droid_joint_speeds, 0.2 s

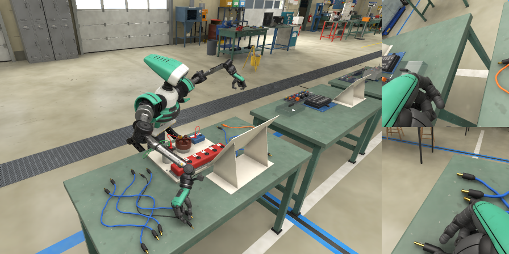R joints 107 62 -113 60 53 -67 136, 625 -652 23, 49 -18 -85, -37 -93 -1, 3, tips 15 33 124, 16 60 125, 7 43 74, -10 40 65, -22 39 59. L joints 85 95 -37 113 81 -92 39, 449 456 269, 0 -1 -100, -92 -39 0, 16, tips 18 -25 106, 17 -68 108, 6 -44 74, -10 -40 66, -21 -39 60. Torso joints 159. Base. Camera 979 -1319 917, -41 77 -48, 87 49 4

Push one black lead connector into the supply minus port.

[-0.07, -0.15, 0.03, -0.26, 0.08, 0.04, -0.07, 0.91, 0.000, 0.000, 0.000, 0.000, 0.000, 0.000, 0.000, 0.000, 0.000, 0.000, 0.000, 0.000, 0.000, 0.000, 0.000, 0.00, 0.00, 0.00, 0.00, 0.00, 0.00, 0.00, 0.83, 0.000, 0.000, 0.000, 0.000, 0.000, 0.000, 0.000, 0.000, 0.000, 0.000, 0.000, 0.000, 0.000, 0.000, 0.000, 0.000, 0.000, 0.000, 0.00]
